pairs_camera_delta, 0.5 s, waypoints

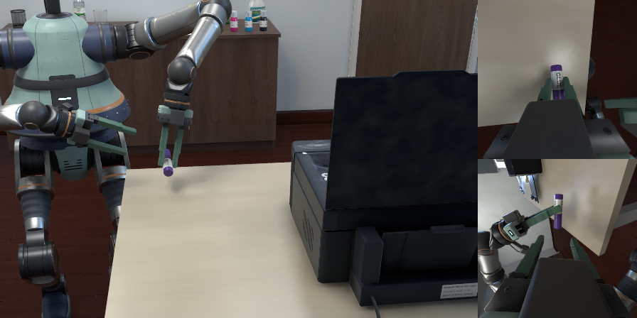R -283 -44 1463, 87 26 43, -46 75 48, 55. L -178 8 1460, -16 98 11, -94 -12 -30, 22. Camera 680, 0 -91 -41

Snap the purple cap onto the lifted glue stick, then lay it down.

R: position x=-18 y=-6 z=-9 rotation rx=+0.1 ry=-0.1 rz=-0.1 | L: position x=+42 y=+38 z=+5 rotation rx=-7.0 ry=+11.1 rz=-11.0 grip=-22
